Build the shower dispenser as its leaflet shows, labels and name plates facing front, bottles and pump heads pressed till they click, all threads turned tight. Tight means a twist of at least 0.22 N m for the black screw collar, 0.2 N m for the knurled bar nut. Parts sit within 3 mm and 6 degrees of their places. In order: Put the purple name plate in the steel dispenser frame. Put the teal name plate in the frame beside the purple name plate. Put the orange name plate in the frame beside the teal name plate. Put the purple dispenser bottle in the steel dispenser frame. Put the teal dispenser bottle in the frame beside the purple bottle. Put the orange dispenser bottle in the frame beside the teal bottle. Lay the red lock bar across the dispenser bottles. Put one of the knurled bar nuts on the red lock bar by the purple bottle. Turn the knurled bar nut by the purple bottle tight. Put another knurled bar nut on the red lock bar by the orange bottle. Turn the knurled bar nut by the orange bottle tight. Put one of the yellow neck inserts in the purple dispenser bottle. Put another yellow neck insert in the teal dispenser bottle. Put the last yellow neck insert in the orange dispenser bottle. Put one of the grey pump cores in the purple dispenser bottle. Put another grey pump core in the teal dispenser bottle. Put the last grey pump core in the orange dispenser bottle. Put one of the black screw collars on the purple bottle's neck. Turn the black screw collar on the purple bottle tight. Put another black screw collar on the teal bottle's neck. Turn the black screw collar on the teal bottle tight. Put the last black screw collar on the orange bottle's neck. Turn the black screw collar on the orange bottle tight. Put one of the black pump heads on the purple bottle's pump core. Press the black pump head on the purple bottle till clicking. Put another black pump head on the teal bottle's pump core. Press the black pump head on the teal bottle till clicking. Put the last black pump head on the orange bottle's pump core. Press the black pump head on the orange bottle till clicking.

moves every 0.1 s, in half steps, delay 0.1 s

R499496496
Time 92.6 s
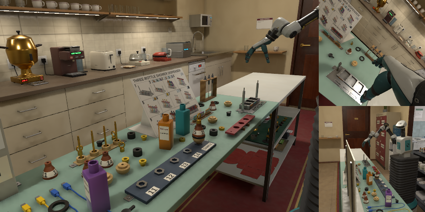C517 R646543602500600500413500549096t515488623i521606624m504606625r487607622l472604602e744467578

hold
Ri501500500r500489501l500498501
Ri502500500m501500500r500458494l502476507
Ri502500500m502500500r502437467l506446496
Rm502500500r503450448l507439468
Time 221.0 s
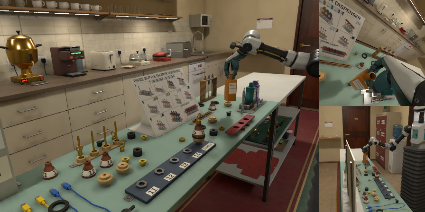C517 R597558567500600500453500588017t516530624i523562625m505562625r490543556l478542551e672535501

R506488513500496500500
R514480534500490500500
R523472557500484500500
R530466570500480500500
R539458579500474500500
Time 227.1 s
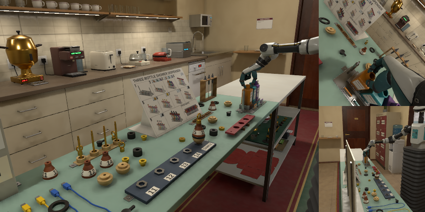C517 R631578594499600501406499534021t515527624i524563626m505563626r490543556l478542551e694513518

Rt500492500i500510500m500511500r500499502l500499501
R501500496t500489500i500512500m500512500r500498506l501498505
Rt500493500i500508500m501508500r500499504l500499503
Rr500497504l501498503
Rt500501500r500498504l501498503
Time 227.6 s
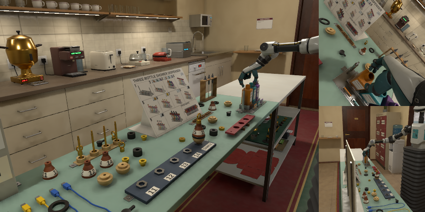C517 R632577593499600501406499534043t515517624i524575626m506575626r490542561l478540555e694513518

Rr500499505
R501484496
R501464496l500500501
R496446487502502500500
R486444464500506500500l500501501
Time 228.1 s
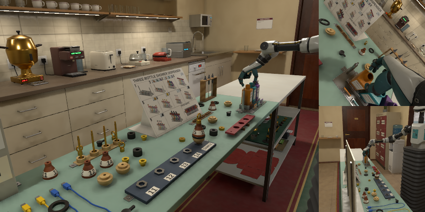C517 R632573593499600501406499534042t515518624i524575626m506575626r490540566l479538558e698510519

R482458454
R489478469l500501501
hold
hold
hold
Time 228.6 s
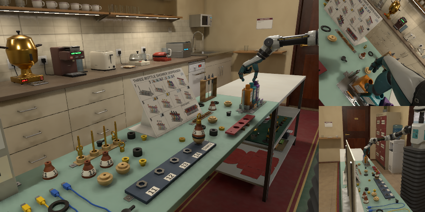C517 R629567587499600501407499536042t515518624i524575626m506575626r490540566l478539559e704504520

hold
hold
R483512456500506500500t500490500i500510500m500510500
R464530417500510500500
R453540388500512500500
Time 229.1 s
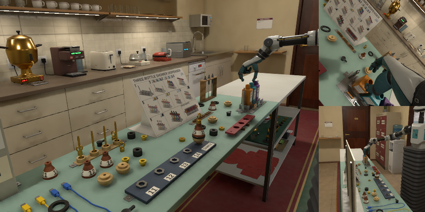C517 R627569583499600501408499538052t515514624i524581626m506581626r490540566l478539559e707505518

R452540390500512502500
R452540394500514502500
R452540394500514500500
R453538396500514500500
R453538396500514500500
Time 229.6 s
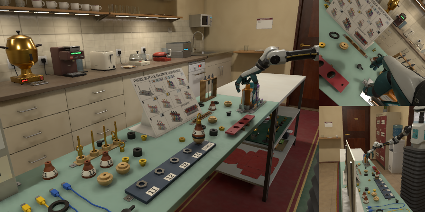C517 R614580554499600501413498550061t515508624i524585626m506585626r490540566l478539559e707526504

R452542394500514500500
R453540396500512500500
R453540396500512500500
R456540404500512500500
R463546421500510500500
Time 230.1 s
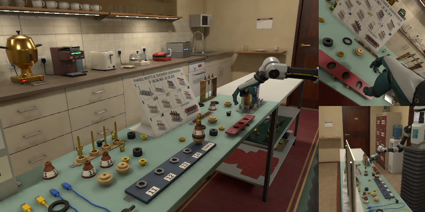C517 R604590531499600501419498558061t515508624i524585626m506585626r490540566l478539559e693549475

R472550442500508500500
R485548468
R496540488500502500500
R500524498
hold
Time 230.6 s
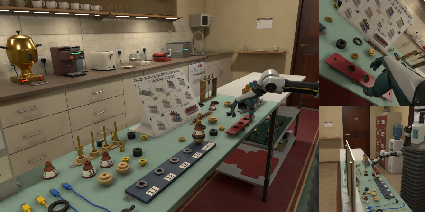C517 R600601521499600501422498562061t515508624i524585626m506585626r490540566l478539559e687553463

hold
hold
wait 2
R500498500
hold
R498498500
